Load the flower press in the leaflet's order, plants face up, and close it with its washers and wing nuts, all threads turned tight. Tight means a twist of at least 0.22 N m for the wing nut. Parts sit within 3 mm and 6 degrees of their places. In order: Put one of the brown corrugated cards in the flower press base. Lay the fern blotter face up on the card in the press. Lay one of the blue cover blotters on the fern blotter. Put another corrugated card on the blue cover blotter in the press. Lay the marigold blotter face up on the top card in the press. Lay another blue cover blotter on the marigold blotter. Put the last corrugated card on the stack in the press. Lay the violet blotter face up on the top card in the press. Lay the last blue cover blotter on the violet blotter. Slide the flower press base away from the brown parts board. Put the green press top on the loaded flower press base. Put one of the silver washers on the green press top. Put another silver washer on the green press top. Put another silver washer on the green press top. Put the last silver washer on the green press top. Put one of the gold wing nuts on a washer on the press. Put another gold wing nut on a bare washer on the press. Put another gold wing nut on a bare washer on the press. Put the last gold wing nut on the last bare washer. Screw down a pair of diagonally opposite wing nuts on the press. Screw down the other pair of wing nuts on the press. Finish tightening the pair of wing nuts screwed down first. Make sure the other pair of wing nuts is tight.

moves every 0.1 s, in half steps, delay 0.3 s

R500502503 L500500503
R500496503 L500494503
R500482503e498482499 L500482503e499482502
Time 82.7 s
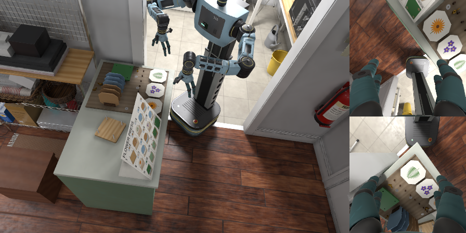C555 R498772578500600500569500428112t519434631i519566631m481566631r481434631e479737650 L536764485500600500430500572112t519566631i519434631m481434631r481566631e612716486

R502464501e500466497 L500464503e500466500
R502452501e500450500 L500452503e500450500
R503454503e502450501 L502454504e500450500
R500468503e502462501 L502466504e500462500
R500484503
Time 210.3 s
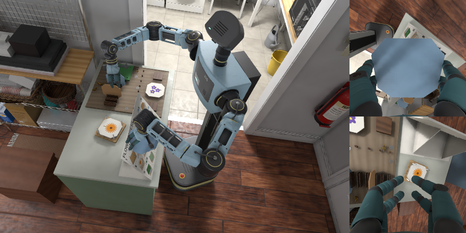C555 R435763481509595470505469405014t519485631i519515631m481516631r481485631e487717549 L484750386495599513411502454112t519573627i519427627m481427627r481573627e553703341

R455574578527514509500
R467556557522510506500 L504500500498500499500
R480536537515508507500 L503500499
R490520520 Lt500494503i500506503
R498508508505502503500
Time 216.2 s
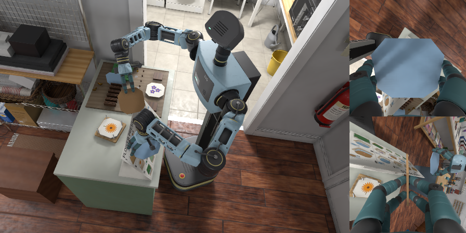C555 R461733444523572434520430431000t519492630i519507631m481507631r481492630e485715546 L486750379500600500413500451112t519572627i519427627m481427627r481573627e552702341

hold
hold
hold
hold
hold
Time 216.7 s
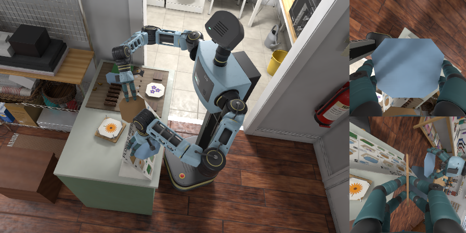C555 R464733433523571434523430433000t519492630i519507631m481507631r481492630e481715537 L486750378500600500413500451112t519572627i519427627m481427627r481573627e553702341

hold
hold
hold
hold
Li500506502m500510504
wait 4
B500500498
B500499492
B500498483
B500496474
B500495465
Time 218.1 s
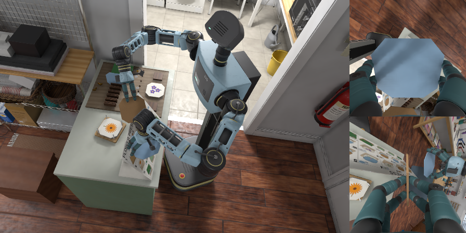C555 R464733433523571433523429433000t519492630i519507631m481507631r481492630e481716537 L486750379500600500413500451112t519572627i519427627m481427627r481573627e552702341

B500494456
B500493447
B500492440
B499491435
B499490429
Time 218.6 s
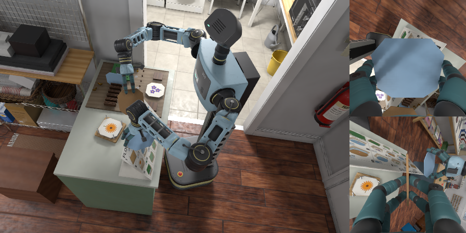C555 R461733448516571431515430431000t519492630i519507631m481507631r481492630e489716550 L477750391500600500408500461112t519572627i519427627m481427627r481573627e538702346

B500490425
B500490421
B499489419
B499489418
B499489419
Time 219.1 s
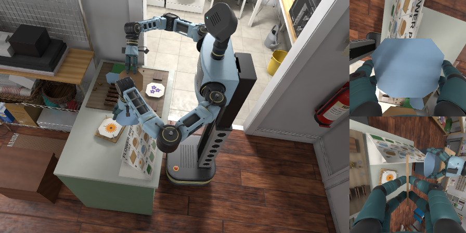C555 R460733483498571429498429429000t519492630i519507631m481507631r481492630e513716575 L461750425500600500401500486112t519572627i519427627m481427627r481573627e509702365

B500489420
B500489423
R502500500 B499490426
B499491431
B500492437
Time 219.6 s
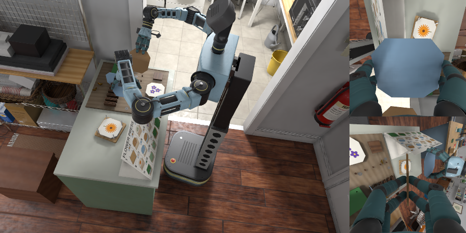C555 R471733525477571433476429433000t519492630i519507631m481507631r481492630e548716596 L454750468500600500401500516112t519572627i519427627m481427627r481573627e482702397

B500492443
B500493450
B500495459
B500496468
B500497477
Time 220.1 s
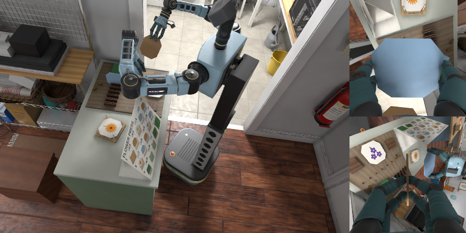C555 R488733555461571441460429441000t519492630i519507631m481507631r481492630e581716604 L458750505500600500409500540112t519572627i519427627m481427627r481573627e467702429

B500498486
hold
hold
hold
hold
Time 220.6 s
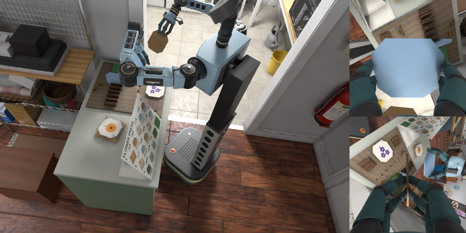C555 R498733567455571446454429446000t519492630i519507631m481507631r481492630e596716605 L463750520500600500414500550112t519572627i519427627m481427627r481573627e464702444

hold
hold
L495506491
L486518478500498500500
L468538456500496500500
L451556433500494500500
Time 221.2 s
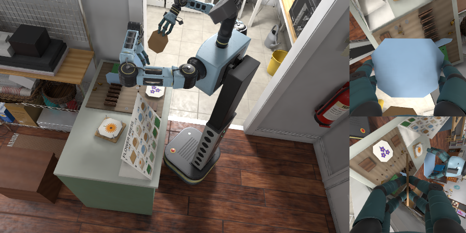C555 R498733567455571446454429446000t519492630i519507631m481507631r481492630e596716605 L462750520500600500414500550112t519572627i519427627m481427627r481573627e464702444

L434572415500494500500
Rt500511495i500482491r500520489 L427584401500492500500
L421590395501492502500
L419592394501492502500
L419592394499492503500
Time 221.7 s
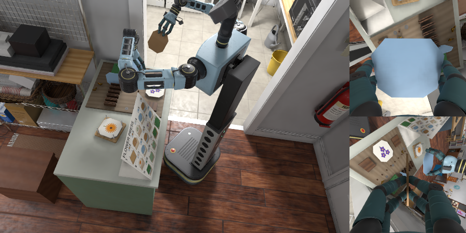C555 R498733567455571446454429446000t519492630i519507631m481507631r481492630e596716605 L455757512501600500412501548112t519572627i519427627m481427627r481573627e465705435

L420592393499492503500
L425590393499492503500
L431588392499492503500
L445586391499492503500
L460582390499492503500
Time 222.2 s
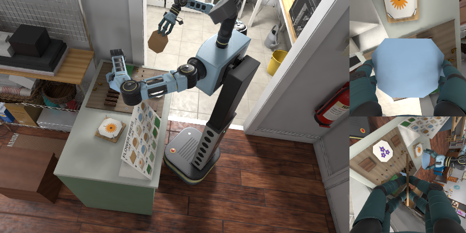C555 R498733567455571446454429446000t519493630i519507631m481507631r481492630e596716605 L439776491501600500410500543112t519572627i519427627m481427627r481573627e469709421

L474578391499492503500
L484576393499492503500
L490574392498492501500
L494574395500494500500
L494570399500494500500
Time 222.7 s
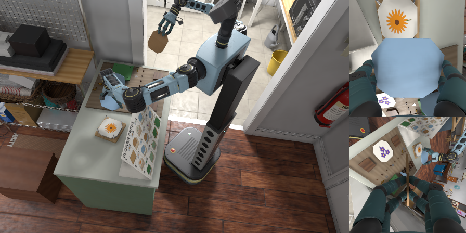C555 R498733567455571446454429446000t519493630i519507631m481507631r481492630e596716605 L428792472500600500408500539112t519572627i519427627m481427627r481573627e473712414

L493564406501494502500
L495548426
L497534447499496503500
L499518469
hold
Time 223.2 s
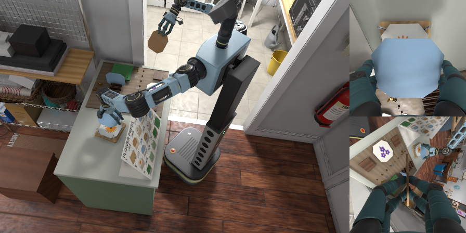C555 R498733567455571446454430446000t519493630i519507631m481507631r481492630e596716605 L426808450501600500406501534112t519572627i519427627m481427627r481573627e477713409

hold
hold
hold
hold
hold
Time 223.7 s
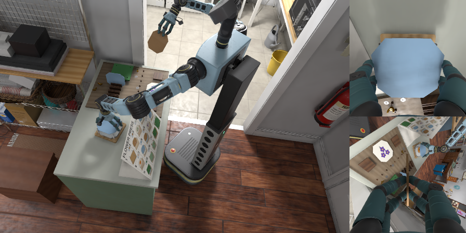C555 R498733567455571446454430446000t519493630i519507631m481507631r481492630e596716605 L425813443500600500406500533112t519572627i519427627m481427627r481573627e478713408

L504498503
L505496504
hold
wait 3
L504502500498500501500
L504506500496500502500
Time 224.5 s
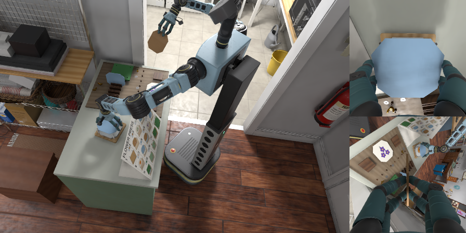C555 R498733567455571446454430446000t519493630i519507631m481507631r481492630e596716605 L425813443500600500406500533112t519572627i519427627m481427627r481573627e478713408

L504510500494500501500
L502512499494500501500
L502510499
L503510501
L503514501498500501500
L503520501
